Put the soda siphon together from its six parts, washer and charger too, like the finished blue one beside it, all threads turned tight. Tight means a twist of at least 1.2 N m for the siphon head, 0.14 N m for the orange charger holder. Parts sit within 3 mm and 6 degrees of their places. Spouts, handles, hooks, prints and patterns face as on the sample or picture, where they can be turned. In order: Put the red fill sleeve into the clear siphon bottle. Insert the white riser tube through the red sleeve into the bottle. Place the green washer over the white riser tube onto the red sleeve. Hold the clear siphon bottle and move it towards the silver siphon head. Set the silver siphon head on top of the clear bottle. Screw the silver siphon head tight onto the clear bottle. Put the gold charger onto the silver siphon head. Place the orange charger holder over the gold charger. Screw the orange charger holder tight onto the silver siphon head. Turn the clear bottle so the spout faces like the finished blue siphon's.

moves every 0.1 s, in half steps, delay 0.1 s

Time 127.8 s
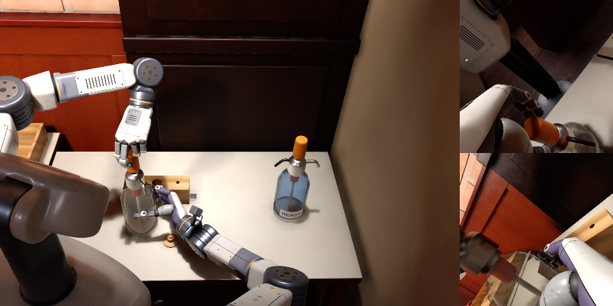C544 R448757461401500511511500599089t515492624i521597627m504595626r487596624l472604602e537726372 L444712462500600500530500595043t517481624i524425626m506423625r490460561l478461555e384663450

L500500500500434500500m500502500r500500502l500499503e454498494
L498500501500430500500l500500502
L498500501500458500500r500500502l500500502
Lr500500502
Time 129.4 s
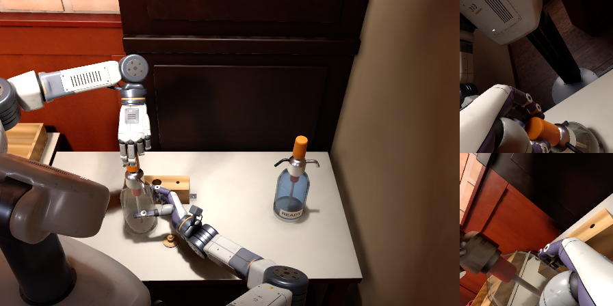C544 R448757461401500511511500599089t515492624i520597627m504595626r487596624l472604602e537726372 L444712462500600500493500600026t515474624i524433625m506433625r490460564l479461557e377663449

L500500500500504500500i498516495r500500497l501500498
L500500500500514500500l501499498
L501500502500526500500r500500497l500499498
L501500502500534500500r500499497l500500498
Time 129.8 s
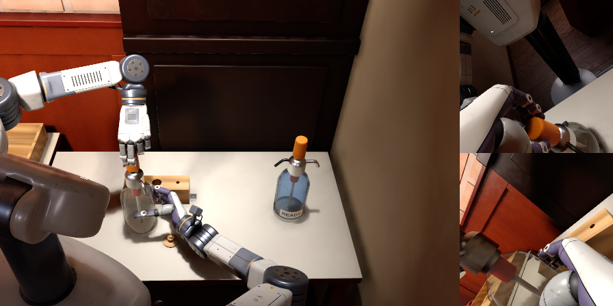C544 R448757461401500511511500599089t515492624i520597627m504595626r487596624l472604602e537726372 L445712462500600500499500600026t516474624i524433626m507434625r490460561l479460555e379663449

L499500503500536500500e527492502
L498500501500538500500m499512495r500499497l500499498
Rt497527503i500495501r501496500 L498500501500534500500t498471489l500499498
L500500500500522500500
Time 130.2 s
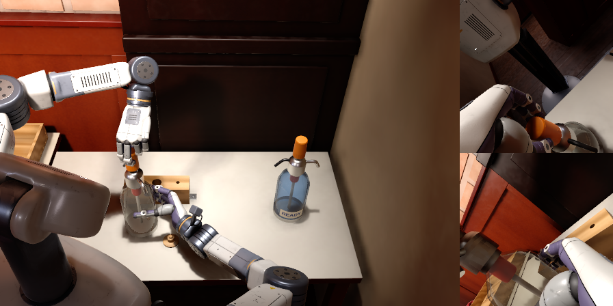C544 R448756461401500512512500599089t516492624i520597627m504595626r487596624l472604602e537726372 L445712462500600500521500598025t521474624i524433626m506435625r490459558l479460553e383662449

Lt494471489i498517494r500499499l500499499
hold
Lt492472489r500498499
Lt495473491i498517495m501510496
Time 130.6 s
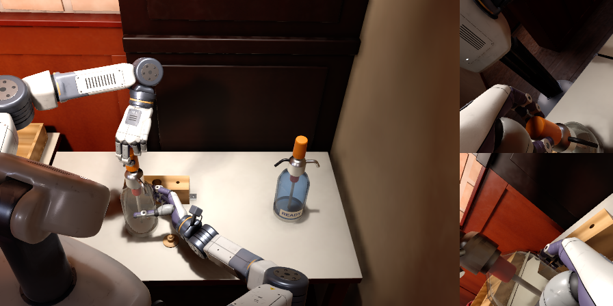C544 R448757461401500512512500599089t516493624i521597627m504596626r488596623l472604602e537726372 L445712462500600500530500596024t522473624i523432625m505436625r490458556l478458551e384663450

Lt495487496i499508498m501505498r499500500
Lt501500500i500499500m500499500r500501500
Lt500502500i500498500m500498500
Lt500504500i500496500m500496500
Lt497507500i500493500m500492500r500501502l500501502
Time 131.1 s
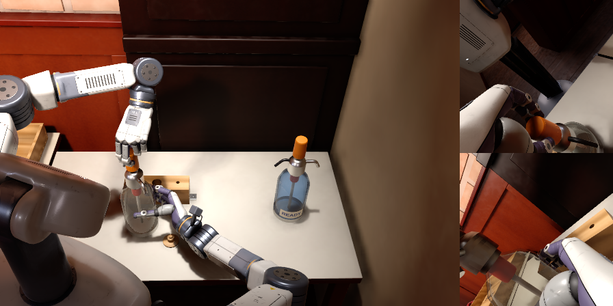C544 R448757461401500512512500599089t516492624i521597627m504595626r488596623l472604602e537726372 L445712462500600500530500595028t523475624i523430626m505434625r490458556l478458551e384662450

Lt495507500i500495500m501491500r500501506
Lt495504500i500498500m501492500r500501506l501502506
Lt496501500m501498500l500501504
L500502500500474500500r500500502l500500502
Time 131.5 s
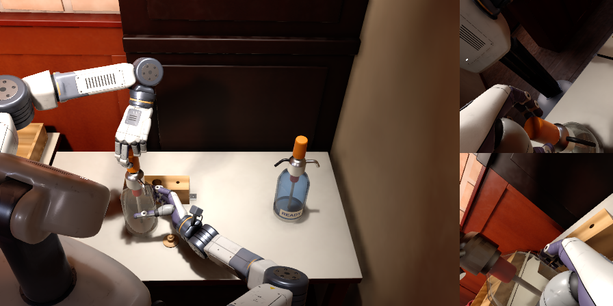C544 R448757461401500511511500599089t515492624i521597627m504595626r488596623l472604602e537726372 L445712462500600500530500595042t518482624i523425626m506425625r490459561l478460554e384662450

L500502500500434500500t498499500r500500502l500500502e455502496
L498500501500430500500
L497498502500460500500r500500502
L500500500499488498500r500500502l500500501
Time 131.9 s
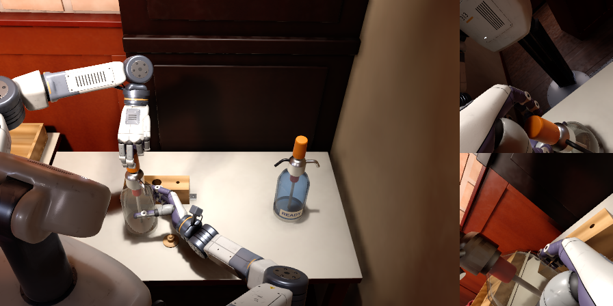C544 R448757461401500511511500599089t515492624i521597627m504595626r488596623l472604602e537726372 L444712462500600501496499600041t515481624i523425626m506425625r490459564l478460558e377663449

Ll501500501
hold
Lt500496500i500506499m500504500l501501501
hold
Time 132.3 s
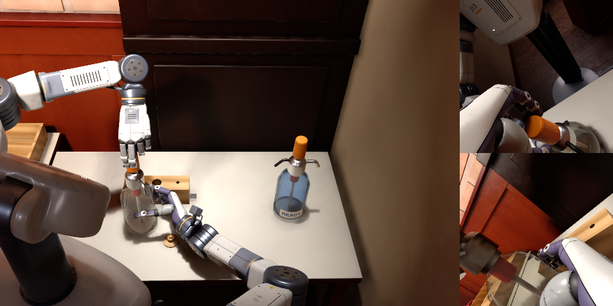C544 R448757461401500511511500599089t514492624i521597627m504595626r488596623l472604602e537726372 L445712462500600500493500600041t515481624i523425626m506425625r490459565l479460559e376663449

Li500505500m500504500
Lt500497500i500499500m500504500
Lt500497500m500504500
Lt500497500m500501500
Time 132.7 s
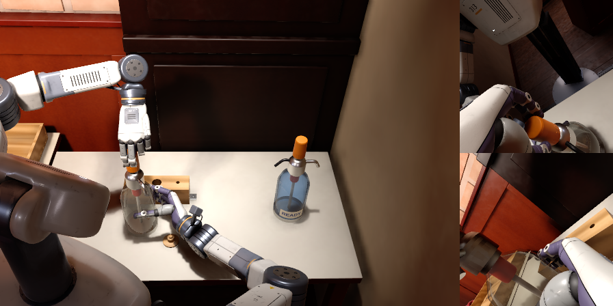C544 R448757461401500511511500599089t515492624i521597627m504595626r488596623l472604602e537726372 L445712462500600500493500600031t515475624i523428625m506430625r490459566l479461559e376663449

Lt500497500m500499500
Lt500497500
Lt500497500
Rt499527503i500495501r500495501 Lt500495499i500502500m500504499
Lt501484496i499508499m500510497r500500498l500499498
L500500500t503474491i499514497m500515495r500500497l500500497
Lt503472489i499514496m500515494
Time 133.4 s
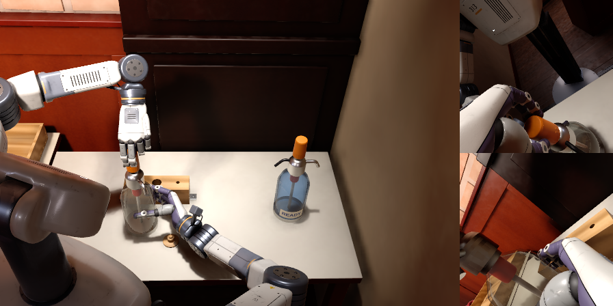C544 R448757461401500511511500599089t514492624i521597627m504595626r487596623l472604602e537726372 L445712462500600500493500600028t515473624i523429625m506430625r490459565l479461559e377663449

Lt503471489i499514496m500516494r500500497l501500498
L500500500500504500500t503471489m499516494r500500497l501499498
L500500500500514500500l501499498
L500500500500526500500r500500497l500500498
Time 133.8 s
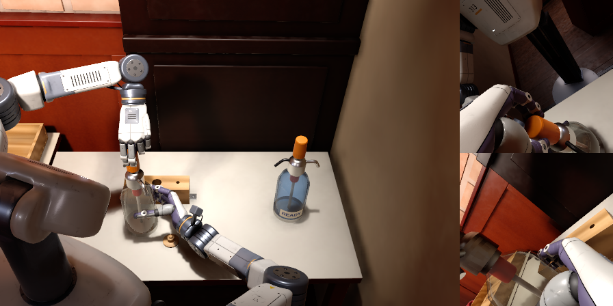C544 R448757462401500511511500599089t515492624i521597627m504595626r487596623l472604602e537726372 L445712462500600500494500600026t515472624i524431625m507431625r490459561l479461556e377663449

L500500500501534502500i498514496l500500498
L498500501501536502500e527494502
L500500500500536500500m500513495r499499498l500499498
L498500501500534500500
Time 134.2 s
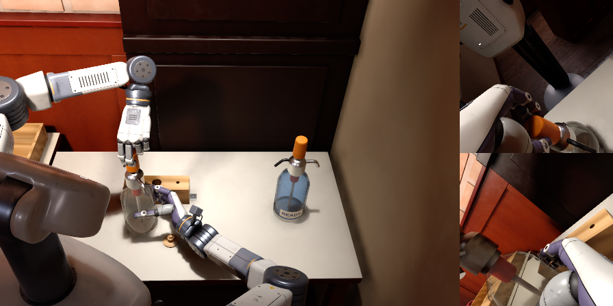C544 R448757461401500511511500599089t515492624i521597627m504595626r487596623l472604602e537726372 L445712462500600500515500599025t519472624i523430625m505433625r491460559l479460553e381663449

L498500501500522500500t496471488r500499498
hold
Lt493472489i499516496r500499499l500499499
hold
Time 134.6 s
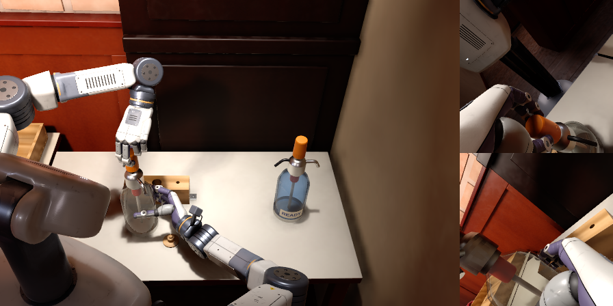C544 R448756461401500512512500599089t515492624i521597627m504595626r487596623l472604602e537726372 L445712462500600500529500596024t522470624i524430625m504434625r490458557l478459551e384663450

L500500500t495474490i499515496
Lt495487496i499507498m501505498
Lt500501500i499500500m500499500l500501501
Lt500502500i499497500m500498500
Lt500504500i500496500m500496500
L498500501500502500500t497511500i500490500m500491500r500501502l500500502
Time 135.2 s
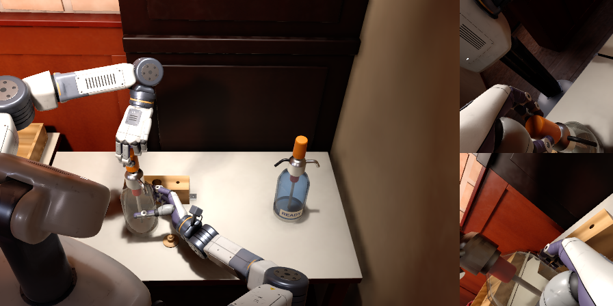C544 R448757461401500512512500599089t515492624i521597627m504595626r487596623l472604602e537726372 L445712462500600500530500596028t522473624i523428625m504431625r490458556l478459552e384663450

Lt495513500i501494500m501489500r500503503l500500503
Lt494508500i500499500m502492500r500501506l501501503
Li500502500m502498500r500501504l501502504
R498498501500498500500 L500488500t498505500i500496500m501496500r500501503
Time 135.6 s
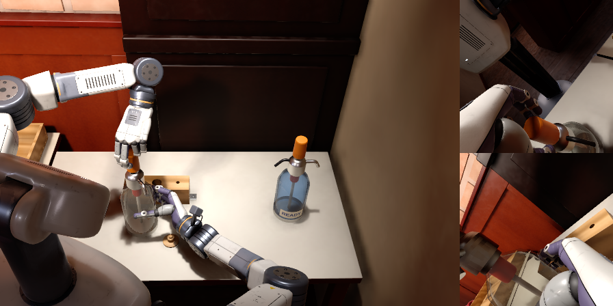C544 R448757461401500511511500599089t515492624i521597627m504595626r487596623l472604602e537726372 L445712462500600500530500595048t517484624i524422625m506421625r490460561l478460555e384663450

R499494503500494500500 L500466500t499501500i500499500m500500501r500500502l501501503
R499490503500490500500 L494448499500496500500t499507500i500493500m500494500r500500502e496472493
R498486501500486500500t500527503r500496500 L485442495500490500500i500495500m500495500r500500502l500500502
R499486491501478502500 L470448490500480500500r500500502
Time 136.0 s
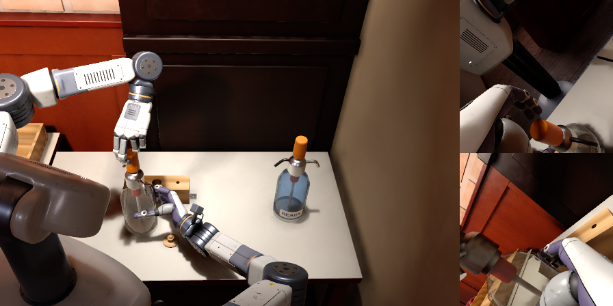C544 R448756462400501508508500600089t514492624i520597627m503596626r487596623l472604602e537723374 L444707462500600500530500595053t516487624i524420625m506419625r490460564l479461558e384660449

R499488479501472502500 L455460486500472500500
R496492472500468500500t504527503r501493501 L443460484500468500500r500499501
R496494467500468500500 L440450484500472500500
R497496466500466500500t507527503 L448444486500482500500e447478479
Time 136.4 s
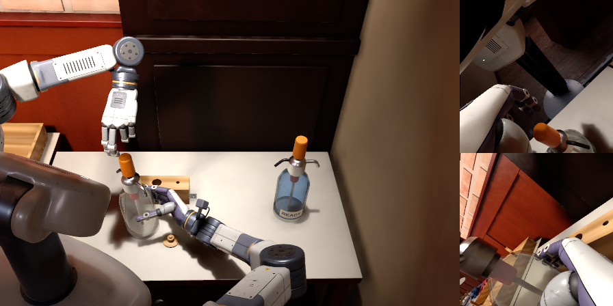C544 R447755457401501488488500599089t511493624i520597627m503596626r487597623l472604602e535713381 L435696460500600501510499599062t515492624i524415625m506414625r490460566l478461559e370656446

R496496464498466501500 L464448488498492501500e468476483
R497496469498466501500 L479464492e484482489
R496496472500466500500 L491484496
R496496474500466500500
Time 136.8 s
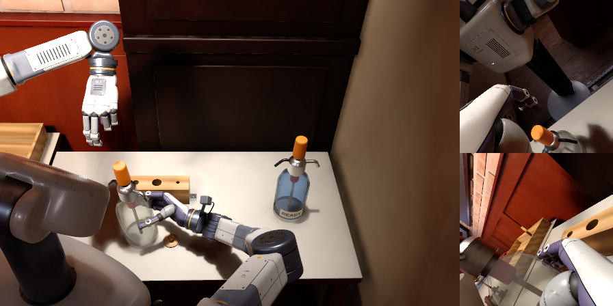C544 R447755449406500465465500594089t514493624i520597626m503596626r487596623l472604602e531709386 L428687458500600500505500600062t515492624i524415625m506414625r490460566l478461559e365653443

R494496475500466500500
R494498475498466501500
R494496475501466502500
R492498477501466502500e453520511
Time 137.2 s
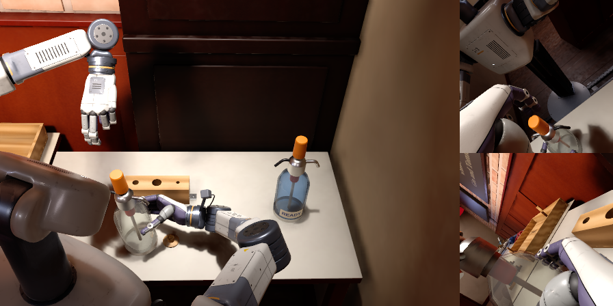C544 R446755445415501447447501585089t514493624i520597626m503596626r487596623l472604602e525709390 L428687458500600500505500600062t515492624i524415625m506414625r490460566l478461559e365653443

R492498477500466500500e450528511
R494500480498472501500e452528507
R495504482498478501500
R497506488498486501500
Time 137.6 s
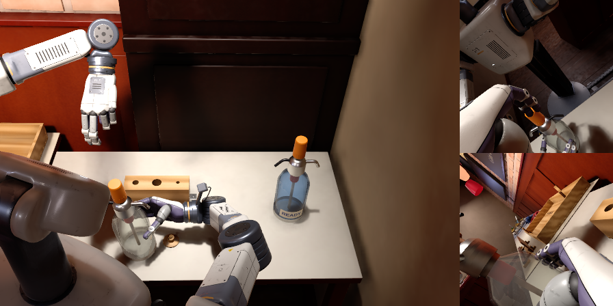C544 R445755439430500428428500570089t514493624i521598626m503596626r487597623l472604602e513714392 L428687458500600500505500600062t515492624i524415625m506414625r490460566l478461559e365653443

R497510492499492498500
R500510496
hold
hold
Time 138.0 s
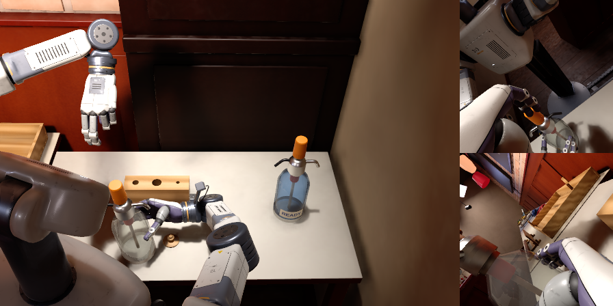C544 R445756439434500425425500566089t517494625i522598626m504596626r488597623l472604602e509715392 L428687458500600500505500600062t515492624i524415625m506414625r490460566l478461559e365653443

hold
Rt499526503i498493501r499495501
hold
R501504497497500502500
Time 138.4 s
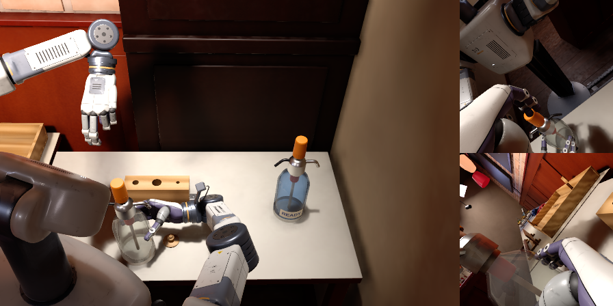C544 R446756438434500425425500566089t518494625i521598626m504596626r487596623l472604602e509715392 L428687458500600500505500600062t515492624i524415625m506414625r490460566l478461559e365653443

R503506501496502505500
R505506504494504506500t497527503r500496500
R505504504496504505500
R505504504496504505500
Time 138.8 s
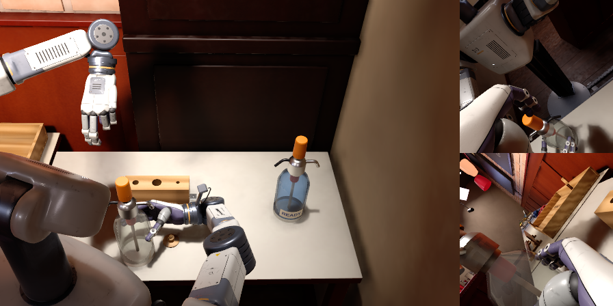C544 R446756438434497425425499566089t517493625i520597626m503596626r487596624l472604602e507718391 L428687458500600500505500600062t515492624i524415625m506414625r490460566l478461559e365653443

R505504504496502505500
R503502505498502504500
hold
hold
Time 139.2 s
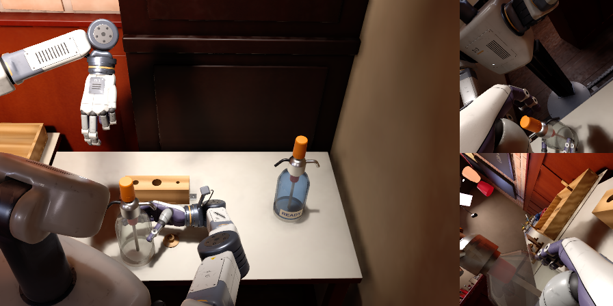C544 R447757439433493426426498567089t516493624i520597626m503596626r487596623l472604602e504720390 L428687458500600500505500600062t515492624i524415625m506414625r490460566l478461559e365653443

Rt497527503i500495501r501495500
Rt497525503m502486500
R503504501t498512502i500497501m501493500r500498500
Rt500499500i499500500m499500500r499500500
Rt500498499i500502500m499502500r499502501l500502498
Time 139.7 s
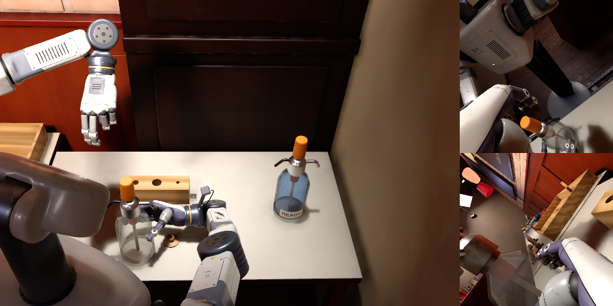C544 R447757439432493427427498568089t516493625i521598626m504596626r487596623l472604602e504721390 L428687458500600500505500600062t515492624i524415625m506414625r490460566l478461559e365653443

R500502500t499496499i500504499m500504500r500502501l500505497
Rt499491495i500510495m500513497r500513497l500510492
Rt499488494i500511495m501514496r501512496l500507495
Rt499494497r500511496l500500499
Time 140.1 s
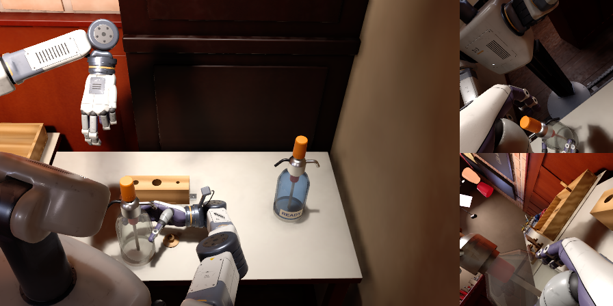C544 R447757439432493427427498568096t516487623i520602625m503602626r487601623l471610598e504721390 L428687458500600500505500600062t515492624i524415625m506414625r490460566l478461559e365653443

Ri501505498
Rt500502501r500503498
Rl499502498
hold
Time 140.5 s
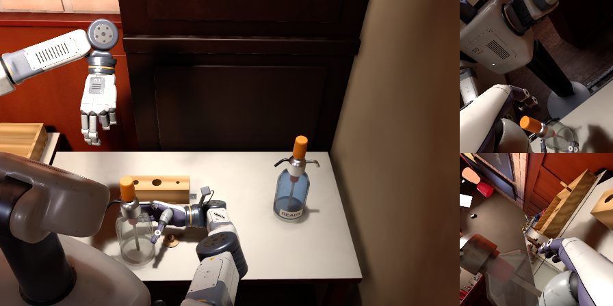C544 R447757439432493427427498568096t515482621i521611621m504612622r487612619l472608600e504721390 L428687458500600500505500600062t515492624i524415625m506414625r490460566l478461559e365653443

Rt500499499i500501499m500501499r500501499
R510500505500508500500t500492496i500511492m500509493r501510493l499511491
R525500513500520500500t500487492i500512492
R540500517500528500500t502488493i500511493m500510493
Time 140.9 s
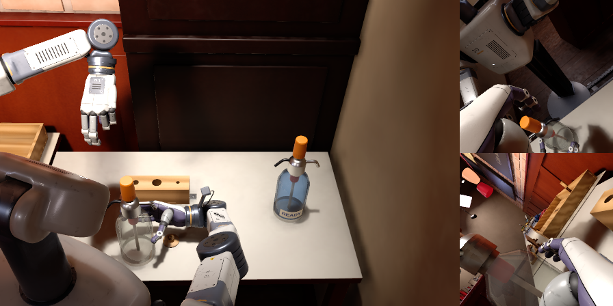C544 R448757440431493428428498569096t515480619i521614619m504614621r487615617l472610598e506720390 L428687458500600500505500600062t515492624i524415625m506414625r490460566l478461559e365653443

R544500517500532500500t499494495i500505496m500506495r500506496l499505495
R551498513500540500500t499498498m500504497e603474475
R560500505500548500500e618472458
R572498494500554500500l500501499
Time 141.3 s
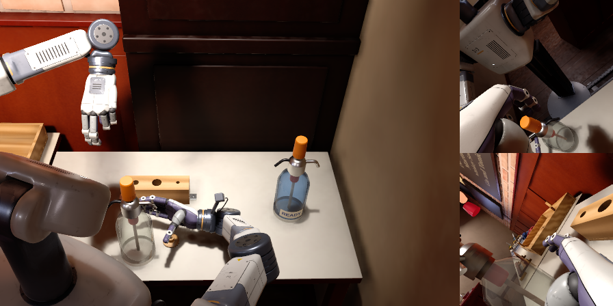C544 R455757443417492445445498583096t515469612i521624612m504624613r488625610l471620589e524716386 L428687458500600500505500600062t515492624i524415625m506414625r490460566l478461559e365653443

R584492482500556500500
R581490475500550500500
R568490473500542500500
R542494480500528500500
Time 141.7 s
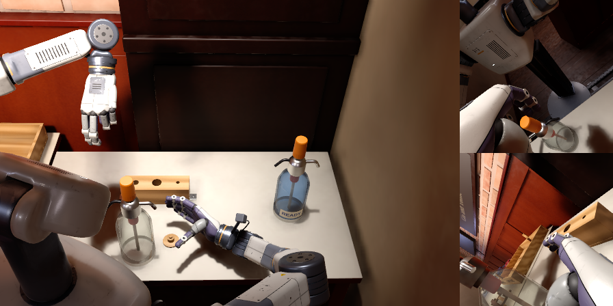C544 R472756442402493482482498598096t515469612i521624611m504625613r488626609l471621588e552713367 L428687458500600500505500600062t515492624i524415625m506414625r490460566l478461559e365653443

hold
R502500499
hold
hold
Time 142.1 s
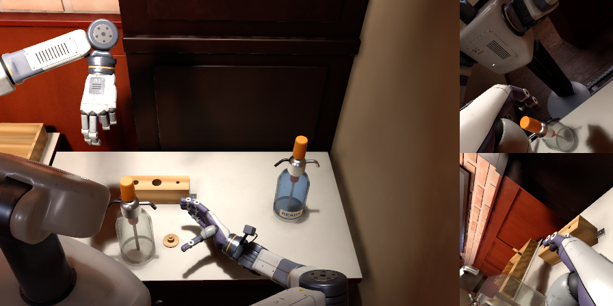C544 R476755440401493491491498600096t515469612i521624611m504625613r488626609l471621588e555713363 L428687458500600500505500600062t515492624i524415625m506414625r490460566l478461559e365653443

hold
hold
hold
hold
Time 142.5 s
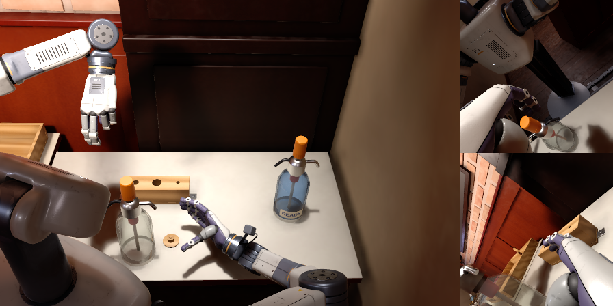C544 R476755440401493491491498600096t515469612i521624611m504625613r488626609l471621588e555713363 L428687458500600500505500600062t515492624i524415625m506414625r490460566l478461559e365653443

hold
hold
hold
hold
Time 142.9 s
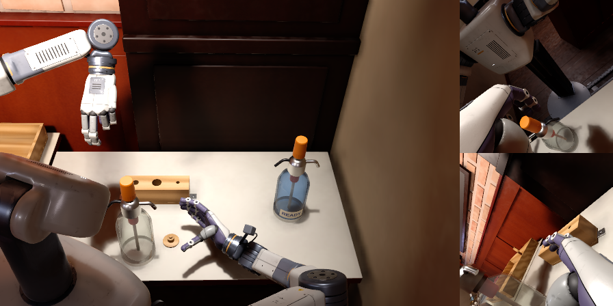C544 R476755440401493491491498600096t515469612i521624611m504625613r488626609l471621588e554713363 L428687458500600500505500600062t515492624i524415625m506414625r490460566l478461559e365653443

hold
hold
hold
hold
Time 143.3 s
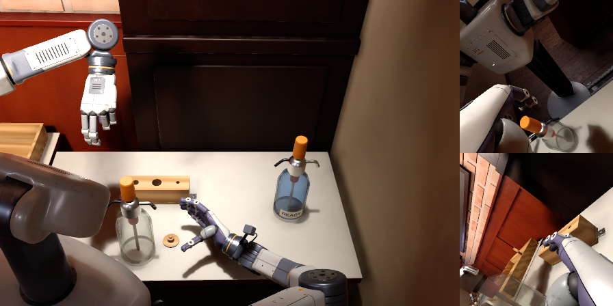C544 R476755440401493491491498600096t515469612i521624611m504625613r488626609l471621588e554713363 L428687458500600500505500600062t515492624i524415625m506414625r490460566l478461559e365653443

done
